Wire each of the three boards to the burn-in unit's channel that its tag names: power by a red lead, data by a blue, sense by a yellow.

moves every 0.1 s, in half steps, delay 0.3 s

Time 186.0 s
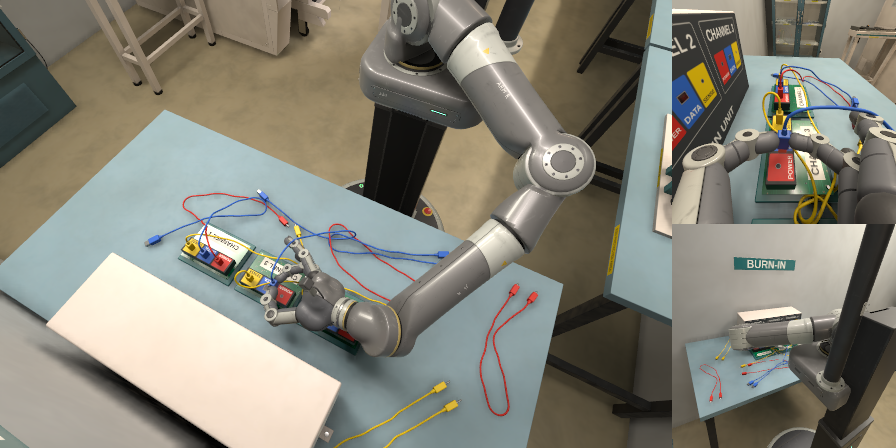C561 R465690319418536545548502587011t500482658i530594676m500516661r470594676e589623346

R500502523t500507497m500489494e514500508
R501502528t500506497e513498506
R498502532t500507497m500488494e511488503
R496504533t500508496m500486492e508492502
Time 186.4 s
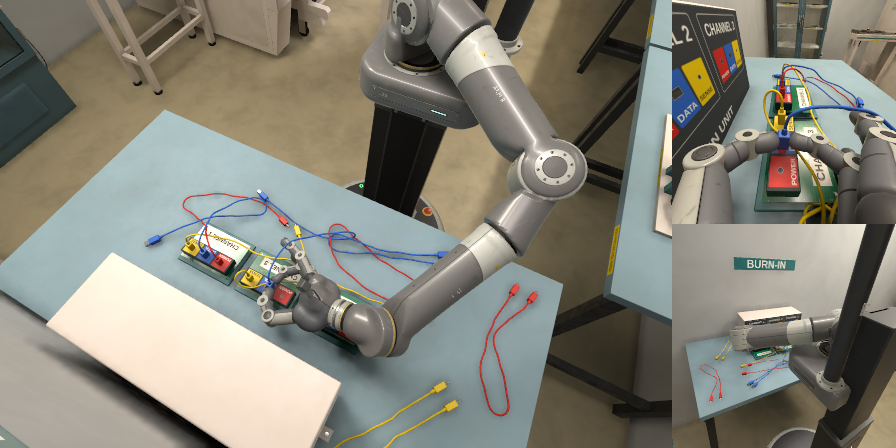C561 R464691321417535544548502588011t500482658i530594676m500516661r470594676e590623347

R494506532t500509495m500484491e508502505
R494508532t500511495m500483490e509504506
R491510531t500511494m500481489e505506504
R490508525t500508496i500499500m500486492r500499501e501504502
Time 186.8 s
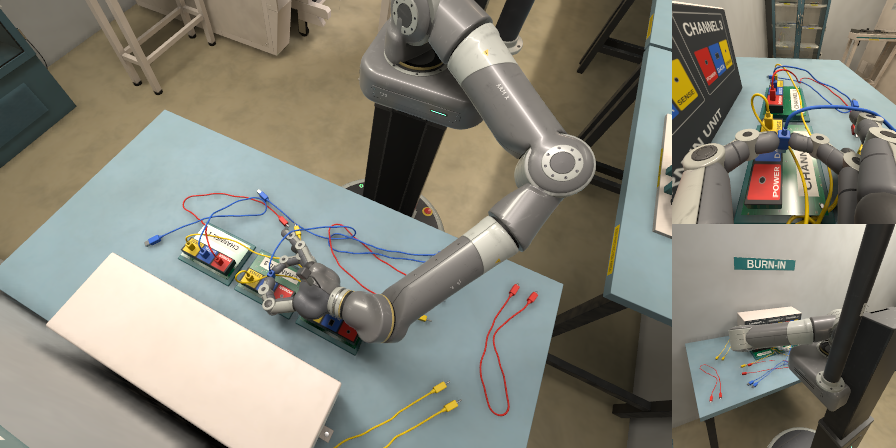C561 R464691329417535544548502588010t500482657i530594676m500515660r470594676e593622348

R492506521t500505498m500490495e500498500
R494502513e498492497
R498492504i500501500e502494499
R504484495e507498503
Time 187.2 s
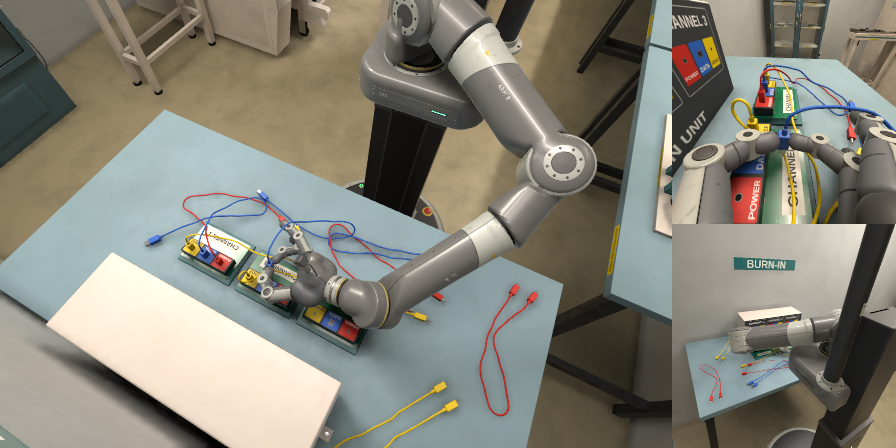C561 R462693334417535544548502588010t500482657i530594677m500516660r470594676e594623349

R510476485e511500507
R514472477e511498507
R522476470e511498507
R524480467t500506497r500501499
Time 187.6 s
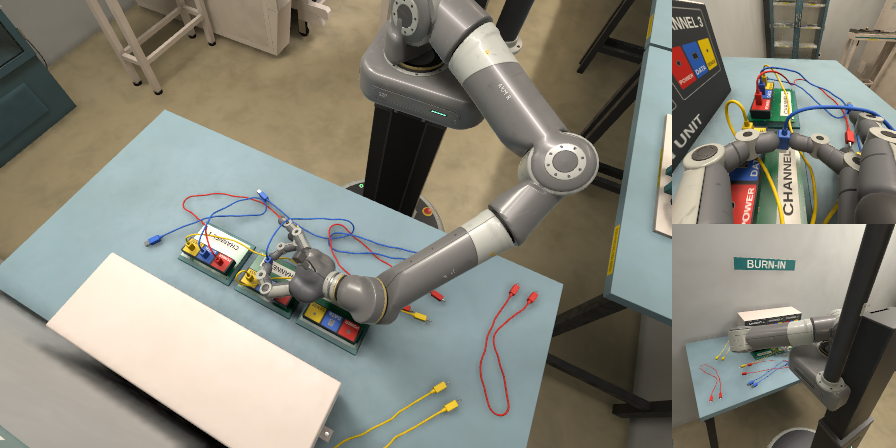C561 R462690334417535544548502588010t500482658i530594677m500516661r470593677e595622349

R524486467
R524490467
R521494473
R518496480
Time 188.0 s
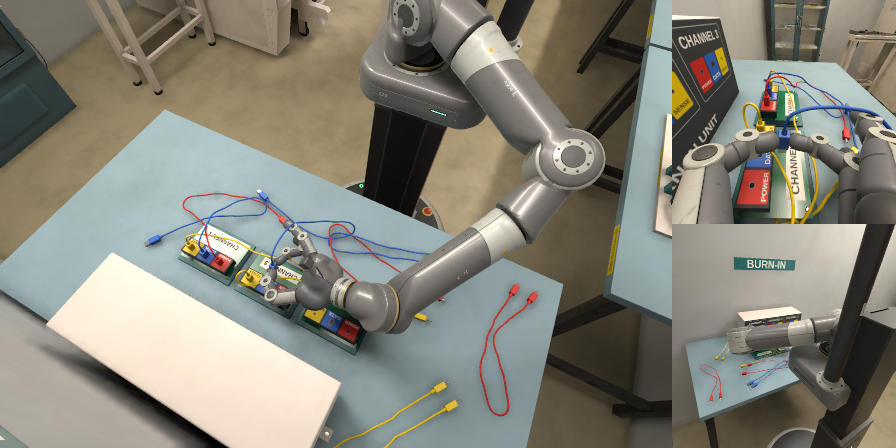C561 R467686328418535544548502588010t500482658i530594677m500516661r470594677e596621350

R512496486
R508498490
hold
R501500497
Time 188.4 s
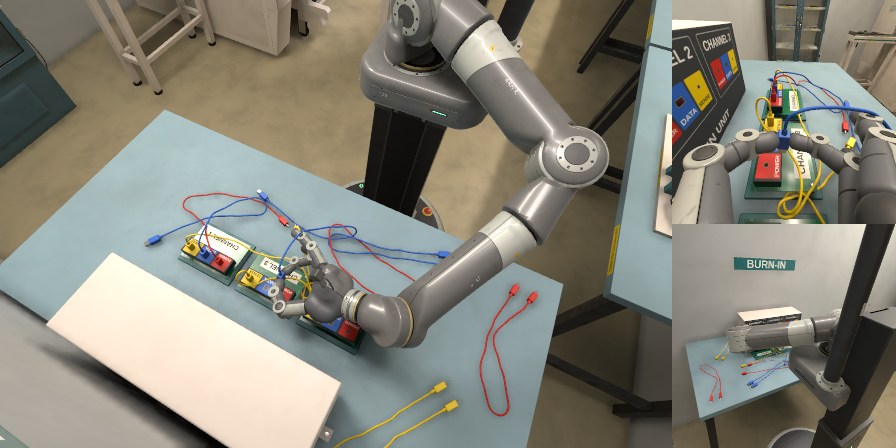C561 R472684322417535544548502588010t500482658i530594677m500516661r470594676e597620350

hold
hold
hold
R487504501t500508496i500501499m500486493r500501500
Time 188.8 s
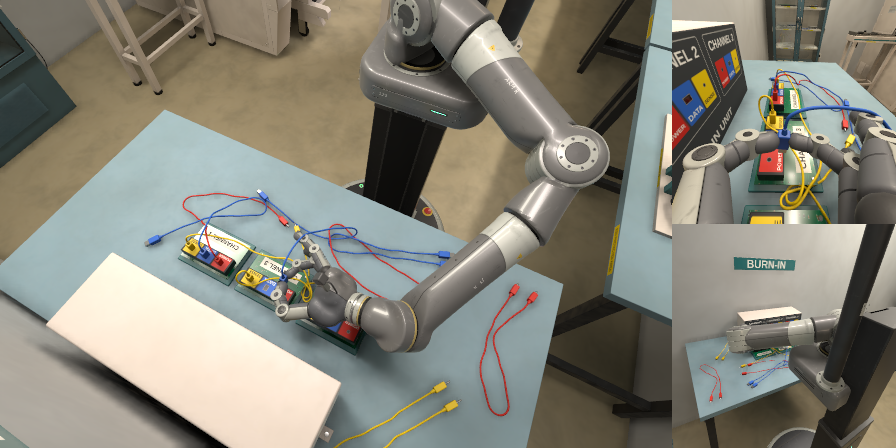C561 R472684321418535544548502588010t500482658i530594677m500516661r470594676e597620350

R472508501502500499500t500510495m500484491
R461510501
R459510502504498500500r500499500
R463512501
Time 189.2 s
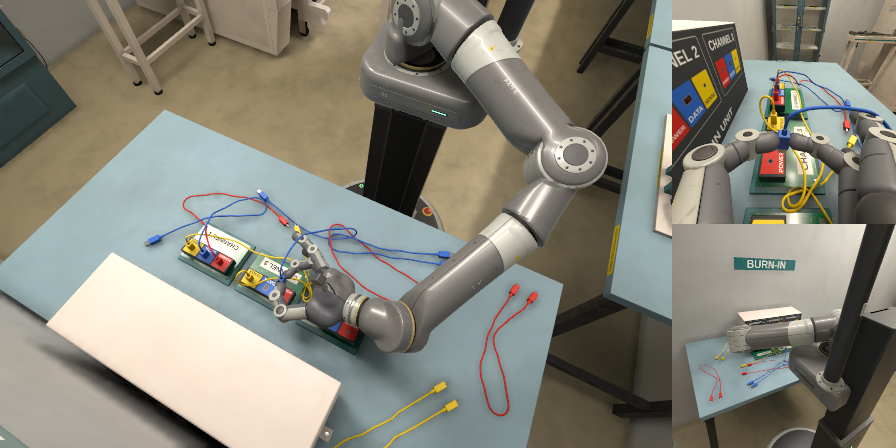C561 R469685321418535545548501588010t500482658i530595676m500516660r470595676e594621349

R471516499
R481516500
R491516501
R497514499e492496495
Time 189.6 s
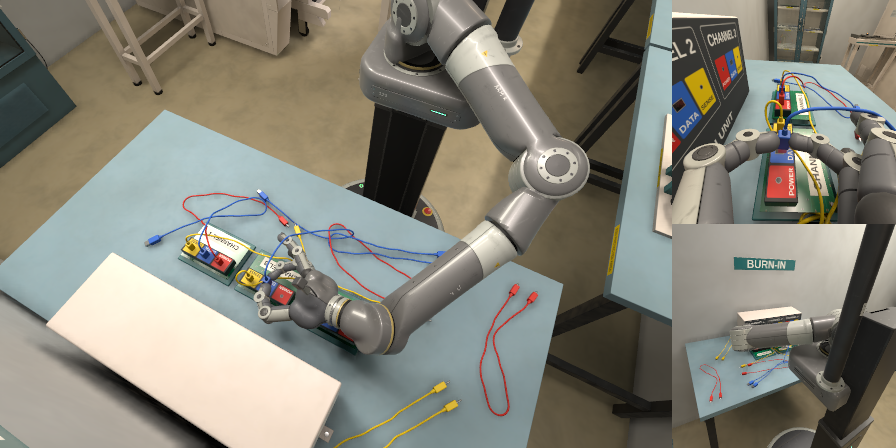C561 R461688321417534545548499588010t500483658i530595676m500516660r470594676e589624346

R498512501e490490492
R500514500e492498495
R500516500t500510494i500499501m500482490e495506499
R500516500t500512494m500479488e498508501
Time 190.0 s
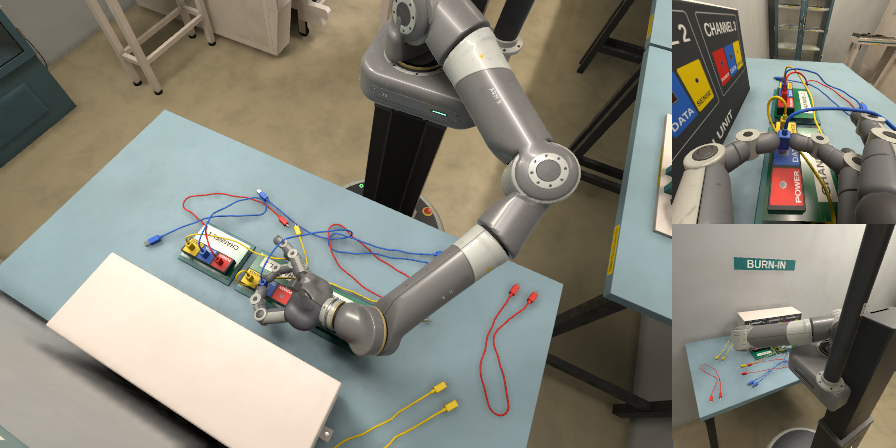C561 R460691321417534545548499588010t500483658i530595676m500516660r470594676e586624345

Rt500514492m500476485e498506501
R500514500501500497500t500516491m500473483
Rt500517490m500471481
R498514501t500519488m500468478
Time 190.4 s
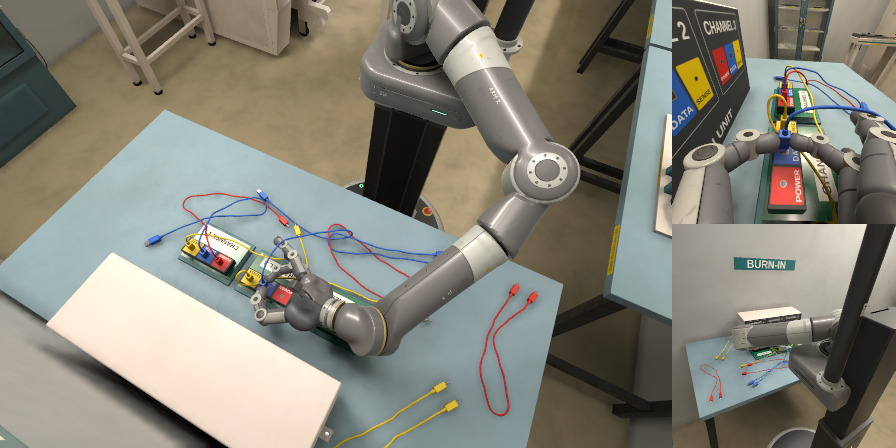C561 R460691321417534545547500588010t500483657i530595676m500516660r470594676e586624345

R497510502
R496506505
R499506505
R500506504
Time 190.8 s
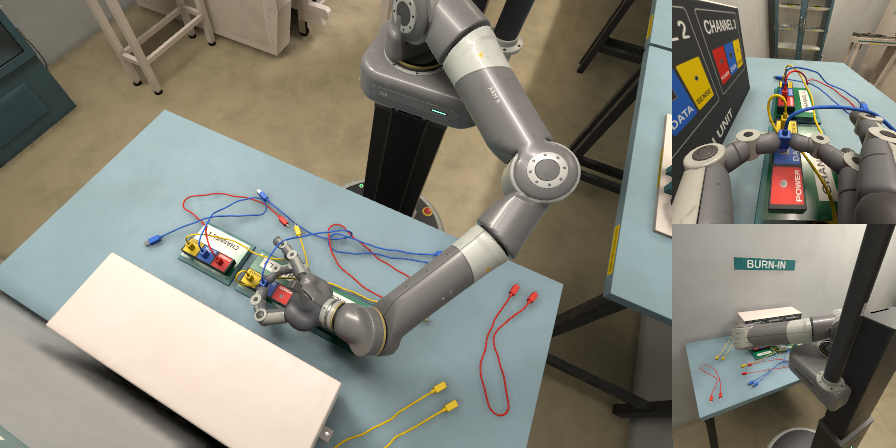C561 R460691321417534545547499588009t500483657i530594677m500516660r470594676e586623345

R502506503
R504506502
R503506501
R502506499
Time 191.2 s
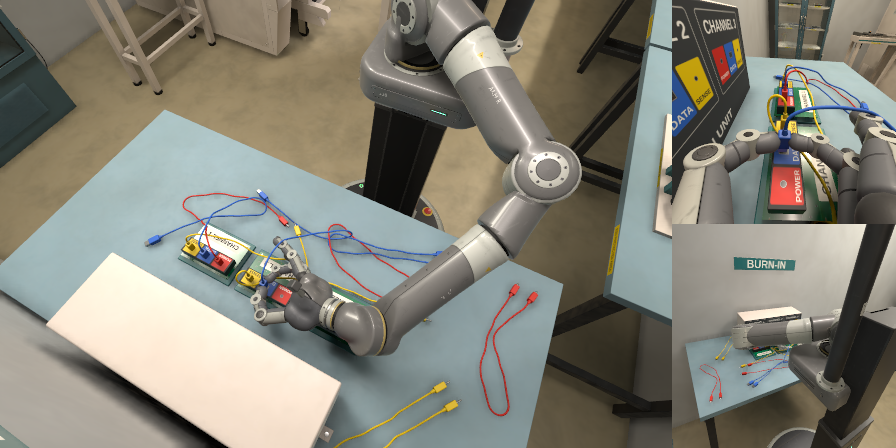C561 R460691321417534545547500588009t500483657i530594677m500515660r470594676e586623345

R499506498
hold
R497506499
R496506500
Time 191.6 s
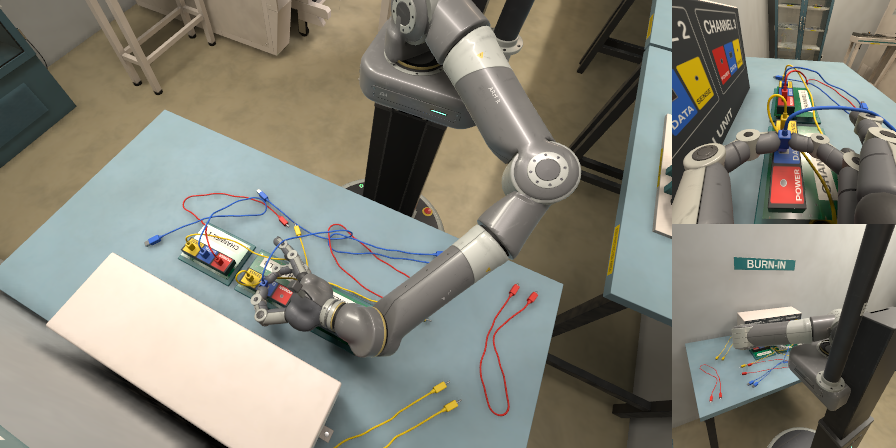C561 R460691321417534545548499588009t500483657i530594677m500516660r470594676e586623345

R497506502
R498506504
R499510503
R501514502
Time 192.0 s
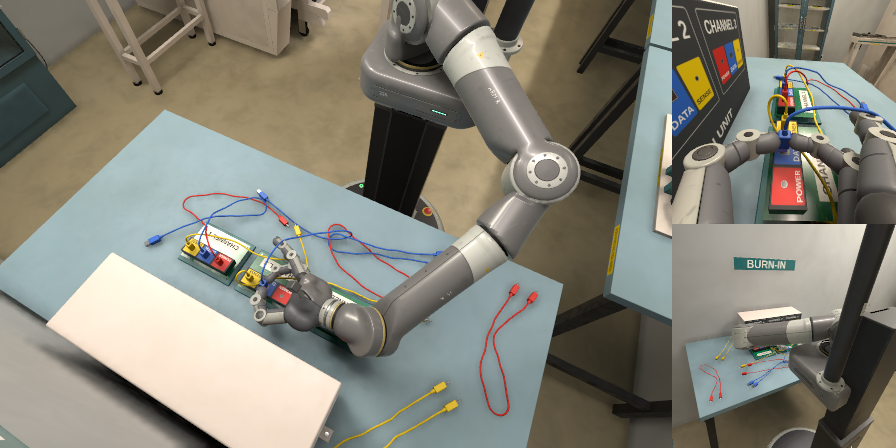C561 R460691321417534545547499588009t500483657i530594677m500516660r470594676e586623345

R501516502
hold
hold
hold
hold
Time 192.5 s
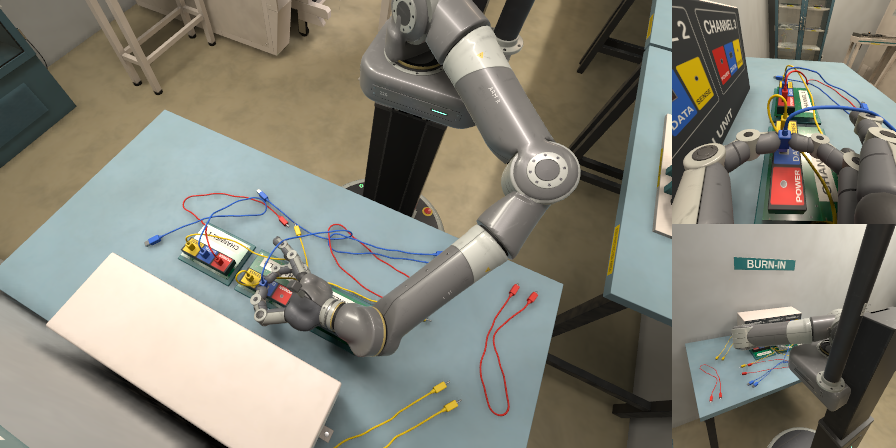C561 R460691321417534545547500588009t500483657i530594677m500516660r470594676e586624345

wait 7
R499504503e501508502
R501494502e509506506
R510482501
R522472501t500518489m500470480r500500501
